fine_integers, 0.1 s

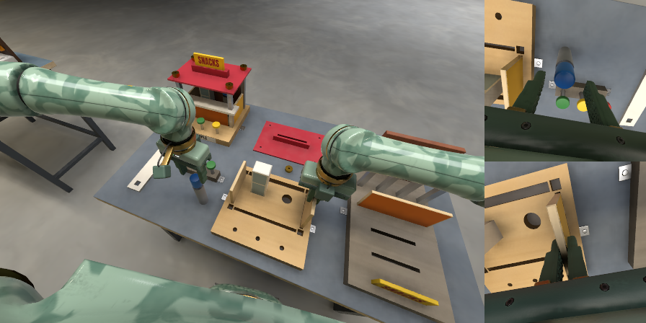R 402 -132 120, 0 0 -100, -17 -99 0, 8. L 387 196 165, 0 0 -100, 25 97 0, 54. Base. Camera 147 14 584, 59 12 -80, 19 -98 0
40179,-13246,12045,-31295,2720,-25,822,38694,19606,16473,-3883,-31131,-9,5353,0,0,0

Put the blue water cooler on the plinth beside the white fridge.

40236,-13228,11611,-31363,2721,-68,0,38689,19596,15925,-3883,-31134,-4,5353,10,-3,2
